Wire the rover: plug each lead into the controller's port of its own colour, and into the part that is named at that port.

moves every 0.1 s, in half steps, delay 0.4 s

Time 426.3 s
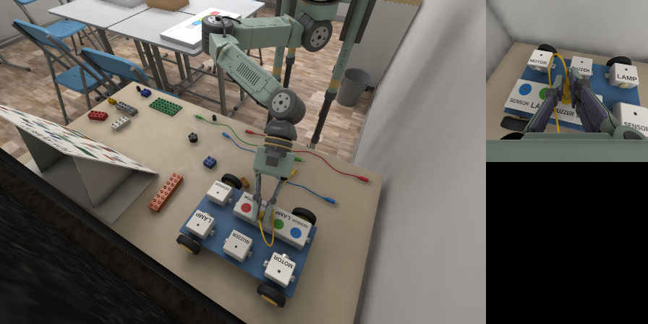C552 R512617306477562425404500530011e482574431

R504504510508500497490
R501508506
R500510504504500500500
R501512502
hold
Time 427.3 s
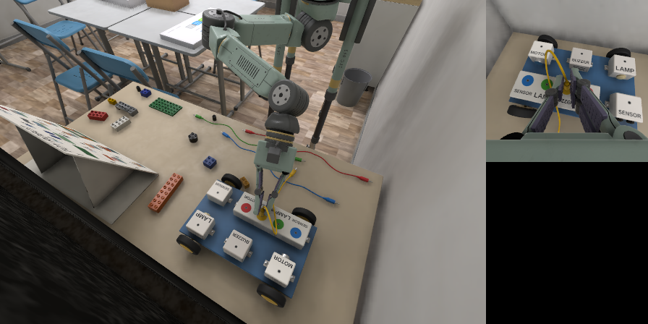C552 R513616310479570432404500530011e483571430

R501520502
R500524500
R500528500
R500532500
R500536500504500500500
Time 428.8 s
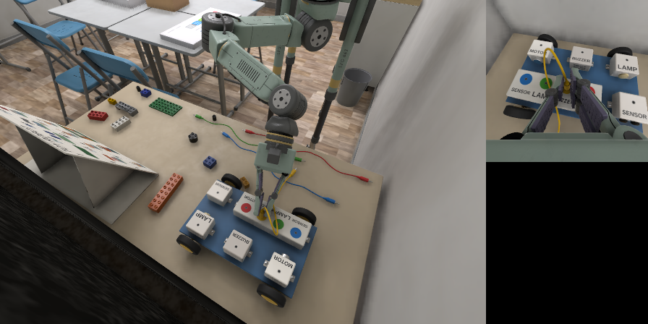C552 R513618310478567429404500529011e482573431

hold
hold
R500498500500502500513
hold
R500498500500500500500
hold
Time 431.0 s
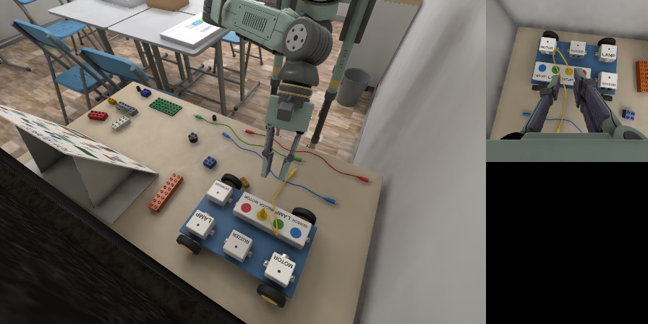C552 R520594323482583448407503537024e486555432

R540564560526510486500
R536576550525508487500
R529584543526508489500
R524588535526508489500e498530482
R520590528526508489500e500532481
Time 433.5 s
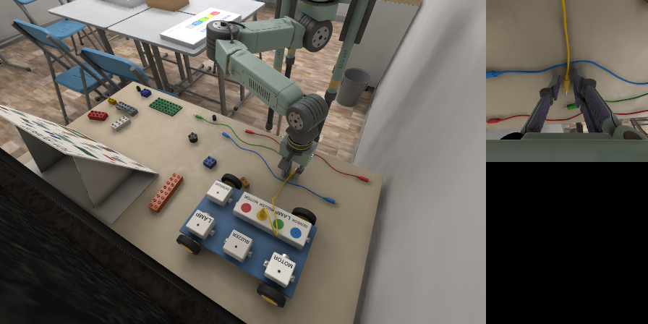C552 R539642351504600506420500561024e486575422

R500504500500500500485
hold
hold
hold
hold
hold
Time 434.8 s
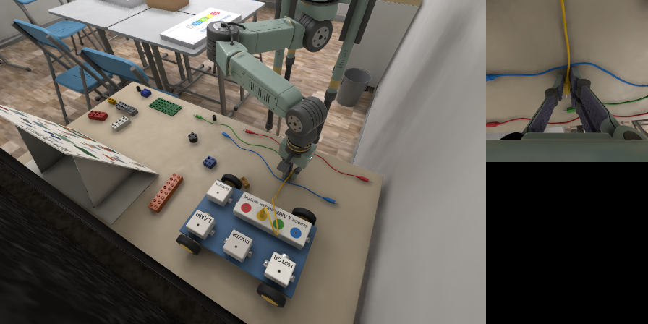C552 R539643351504600506421500561011e486576422

R501480497497498502500
R498454497492498505500
R495430496487496506500
R495408492484494508500
R493400488482494509500
R487398482483494511500
R483400477483494511500e507456512
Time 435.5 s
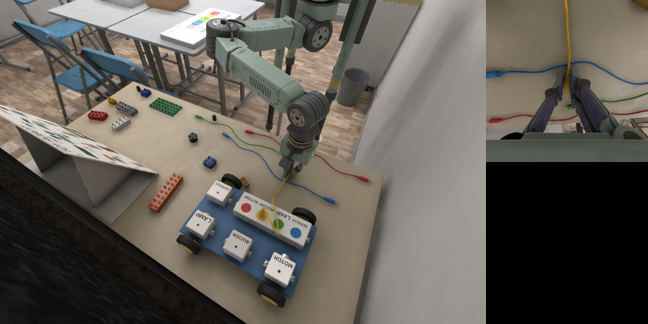C552 R539638351502600503420500560011e486573423

R481402469480494510500
R477406463480494510500
R470408455481494512500
R465416449481494512500e511486491
R459424438480494510500e507506481
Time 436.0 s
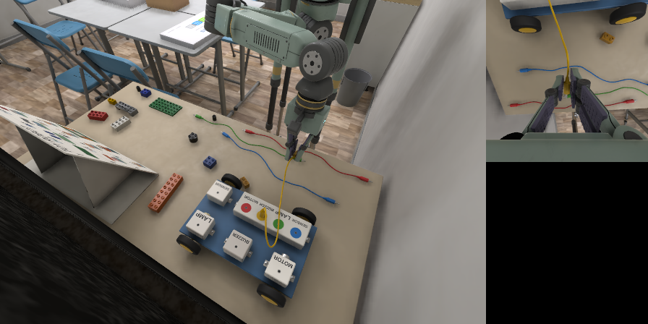C552 R536611347494599486417503555011e487558428

R455438432480494510500e509504480
R448452421479494511500
R445466416480494513500
R441486414481494512500
R443504413479494511500
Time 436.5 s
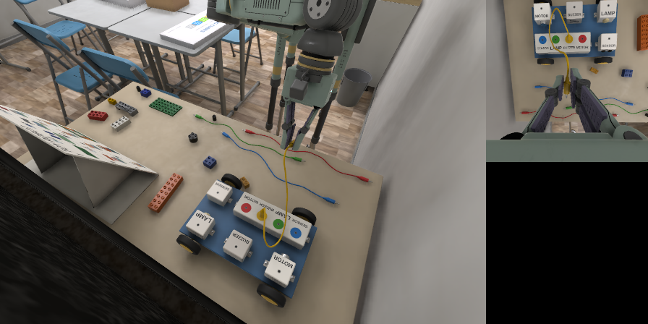C552 R528587334486594468413504550011e490552428

R442524416479494511500
R447542420479494511500
R452558426479494511500
R456572433479494511500
R463582445479494511500
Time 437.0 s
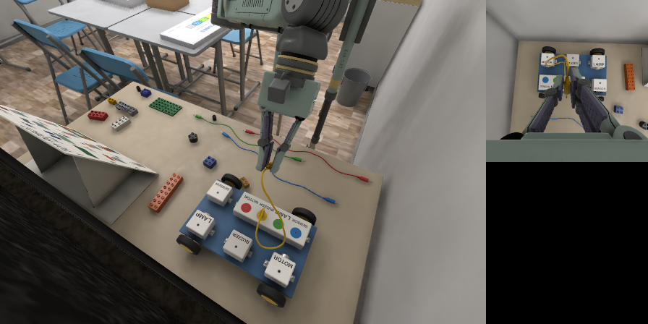C552 R513579311479585451410503544011e493554422

R470590453480494510500
R478588464482494509500
R487576475484494508500
R494556487489496505500
R497536495493498504500
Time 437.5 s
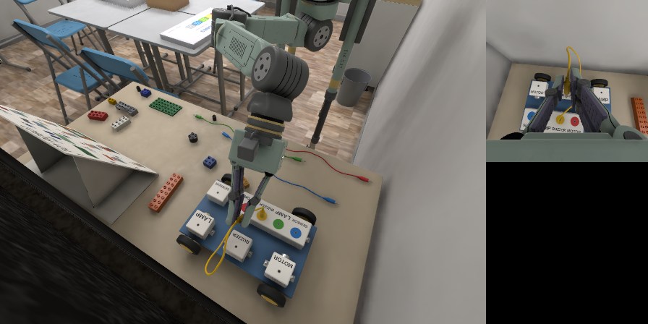C552 R500595292474572435408502538011e491566418

R499516498
hold
hold
hold
hold
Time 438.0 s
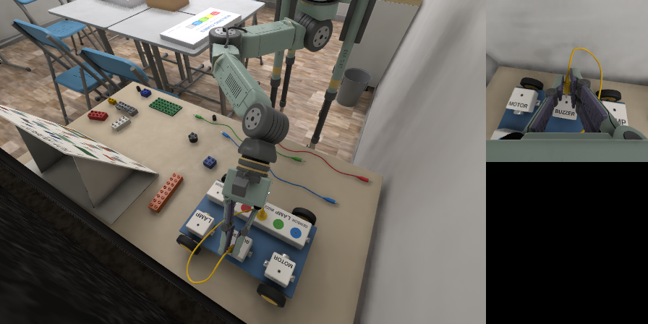C552 R496611286473562426406500535011e488578419

R501510502
R502520503
R502522503
R502518503
R502514503
R499510503
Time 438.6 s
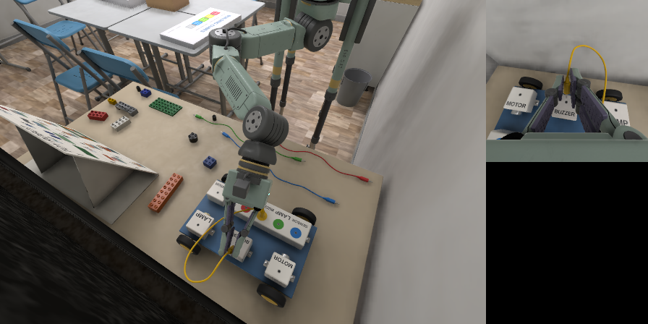C552 R496613286473562426406500535011e488578419

R500504504
R501500506502500499500
R503498508508500497500
R505498511511500495500
R506498513511500495500
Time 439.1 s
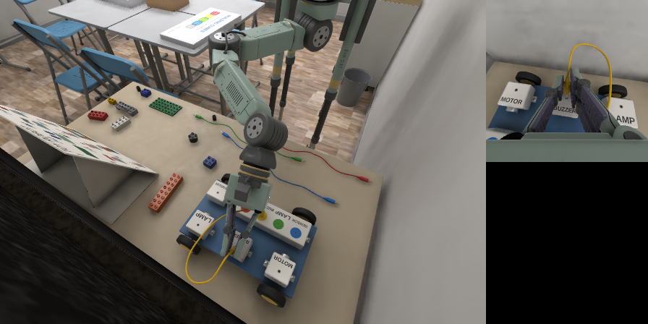C552 R496617287473561426406500535011e488581419

R507500515511500495500
R506502513511500495500
R506504510510500496490
R503508505
R501510502
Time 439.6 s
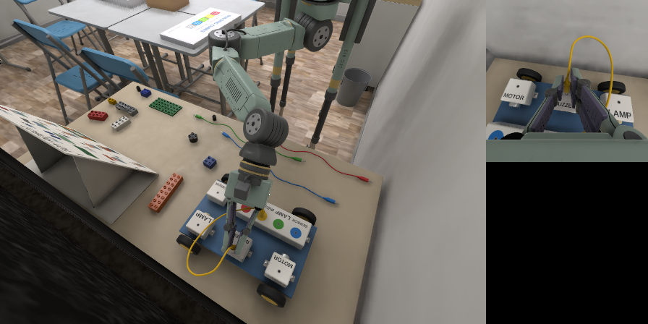C552 R497616289474566429406500535012e488579419

hold
R501510502
hold
hold
hold
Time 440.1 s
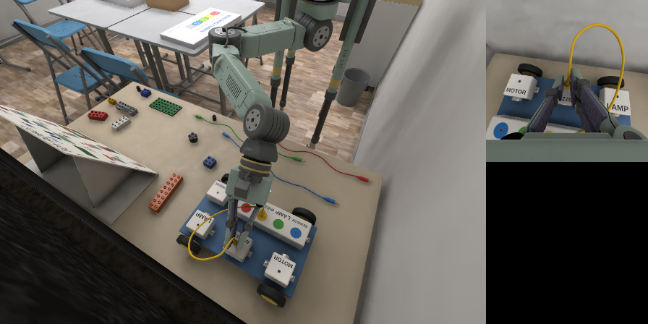C552 R498616291475570433406500535011e488578419

hold
R501516502
R501520502
R501522502502500499500
R500524500
R500528500
R500532500
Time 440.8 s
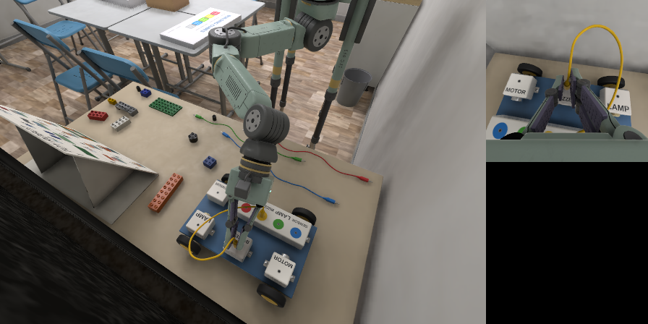C552 R498617291475570433406500534011e488578419

R500536500
R500540500
hold
hold
R500524500
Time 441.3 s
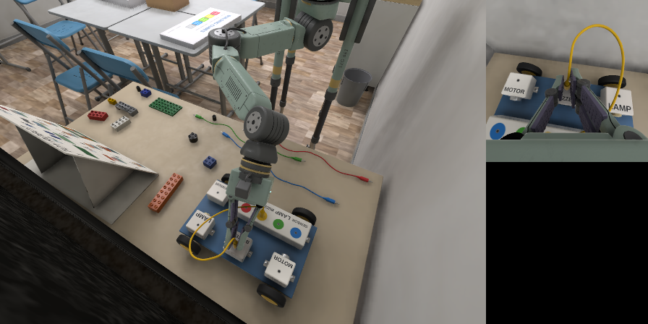C552 R498618291475568431406500534011e488579419

R500516500
R500508500
R500500500
R500498500
hold
hold
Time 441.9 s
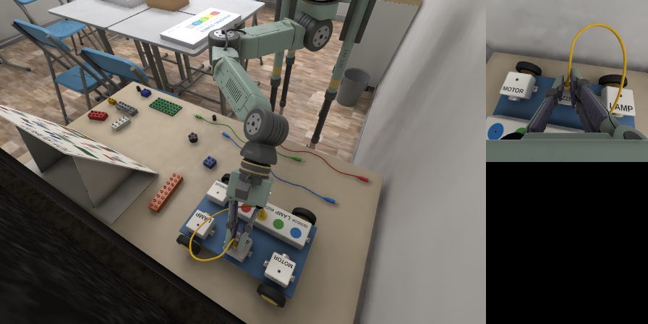C552 R498619291475569432406500534011e488579420

R500498500500500500513
hold
hold
hold
hold
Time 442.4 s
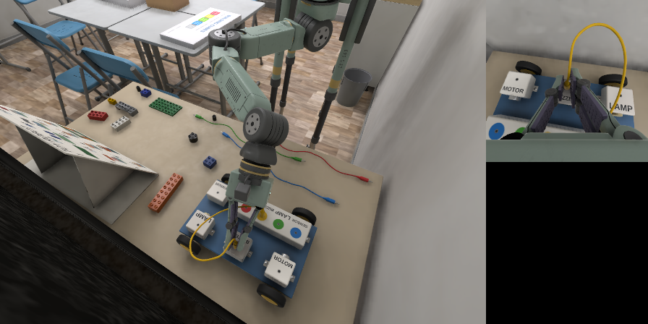C552 R498619291476570433406500534011e488579419

hold
R501498502
R504492507
R504476514503500501500
R504458521504496502500
R503444531507490503500
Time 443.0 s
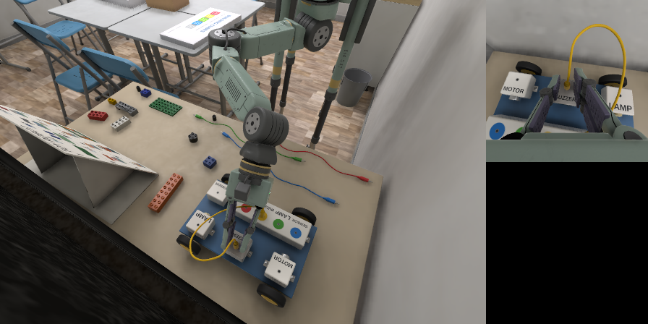C552 R498618291476570433406500534024e488579419

R496432543511484503500
R491432553514478503500
R484438564515476505500
R479448577516476507500
R473456585518476505500
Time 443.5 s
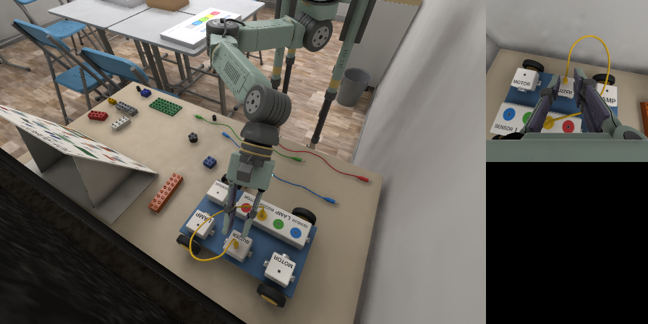C552 R499608297478572434404497529024e486574423

R470466592518476505500
R470476592518476505500
R468484593518476505500
R468490593518476505500
R467494594518476506500
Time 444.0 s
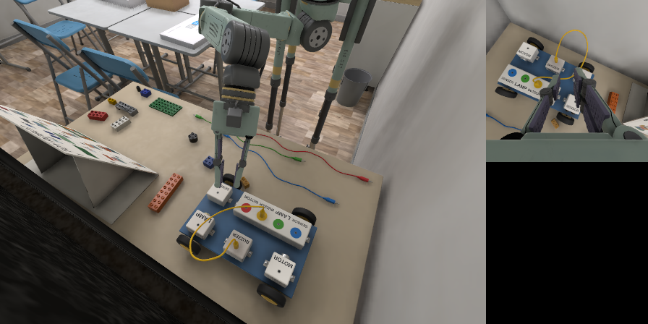C552 R493593317487580441401489507024e481564437

R466498597518474506500
R464504598518476506500
R464508598518476506500
R466512597518476505500
R466516597518474506500
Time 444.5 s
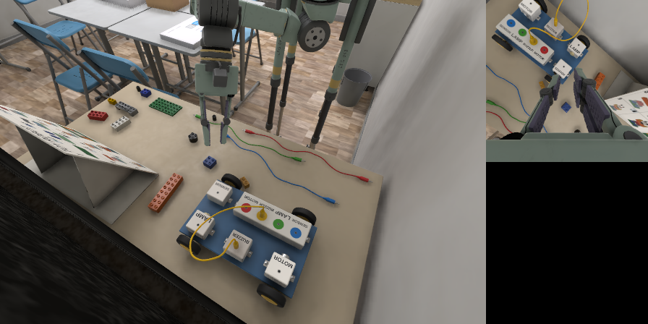C552 R485589343494588452403484483024e477562456

R465522595519476504500
R467526594519476504500
R466528592518476505500
R467532591518476506500
R468538588518476506500
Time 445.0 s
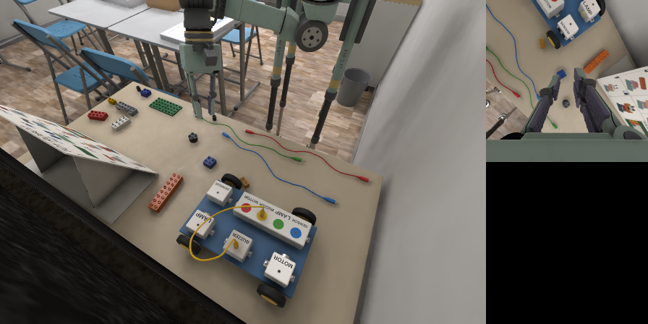C552 R476592369499594465411483459024e476565474

R466544589518476506500
R469548583518476505500
R470554580518476506500
R471562575518476505500e515510547
R474568568516476507500e518498543
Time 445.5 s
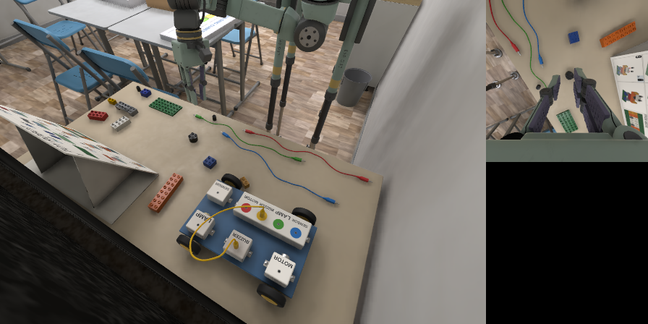C552 R467601394500598480423487437024e477569490

R479572560516478507500e515500535
R482574551515478505500e509516525
R486566537512482504500
R492550524509488504500
R497528514507492503500
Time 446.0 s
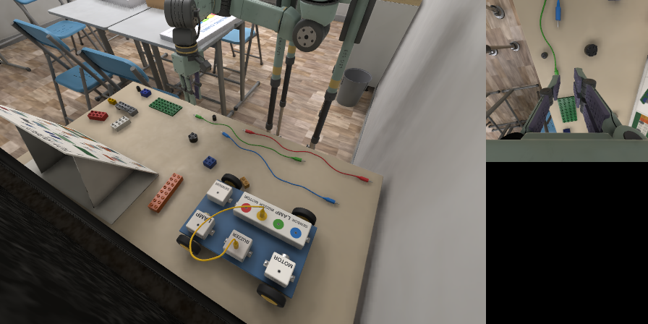C552 R459617415497600495440494420024e481572503

hold
hold
hold
hold
R503510498
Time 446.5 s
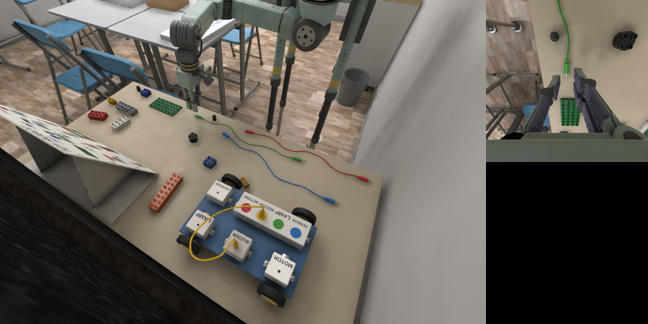C552 R456631422494600503451500413024e482576508

R508520495
R514534492500502500500
R515542490500504500500
R514542492
R511536495
R505524497
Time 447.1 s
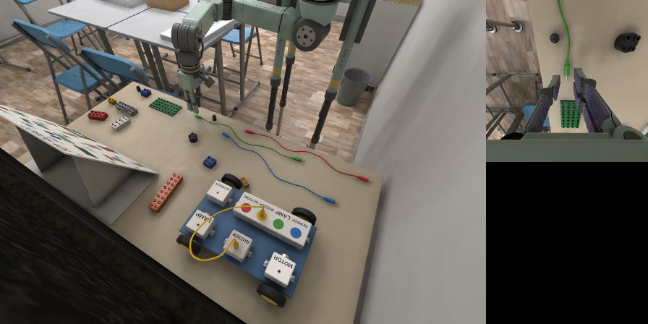C552 R457633422494600503451500413024e482577508

R502514499
hold
hold
R500504500502500499485
hold
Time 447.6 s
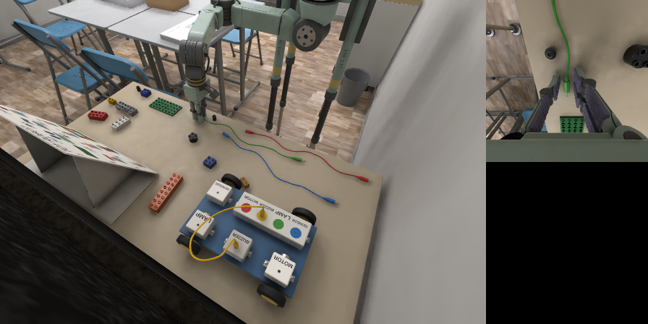C552 R460642420494600504450500413024e481582507

hold
hold
R502502503500500500500
R501502502
hold
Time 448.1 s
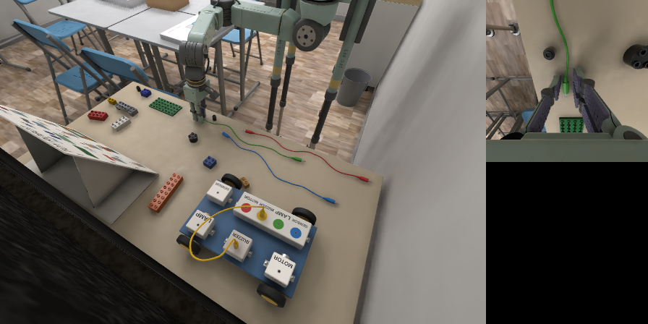C552 R460643420494600503450500414018e481582506

R500502500502500499497
hold
R500502500500500500500
hold
hold
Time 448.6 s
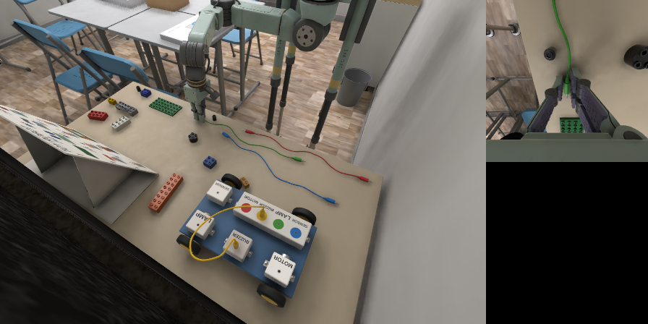C552 R461643420494600503450500414011e481582507

hold
R500494500499502498500
R502480499496504498500
R502454496493508497500
R505432490490512495500
R509414480487514494500
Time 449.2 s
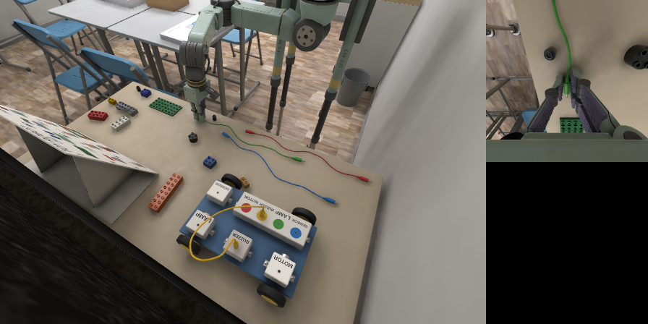C552 R461643420494600503450500414011e481582507

R515408472485516491500
R521408461485518491500
R526412451485518491500
R529422441485518491500
R533428432483518492500
